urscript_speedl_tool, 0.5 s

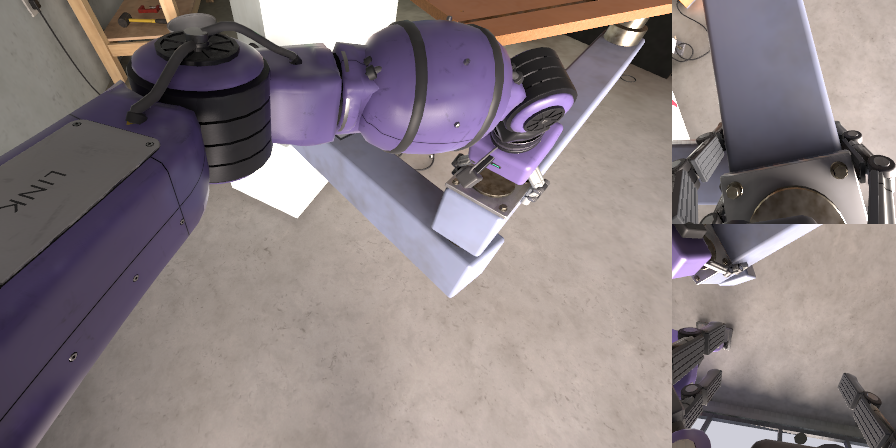R 481 153 299, 0 100 0, 99 0 15, 128. L 291 420 420, 30 89 33, 72 1 -69, 101. Camera 1150, 0 79 61, 100 0 0

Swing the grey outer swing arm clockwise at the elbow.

speedl(in_tool([0.000, 0.000, 0.000, 0.00, 0.00, 0.00]), a=5) # right
rq_move(0) # right
speedl(in_tool([-0.046, 0.002, -0.024, -0.06, 0.01, 0.11]), a=5) # left
rq_move(73) # left
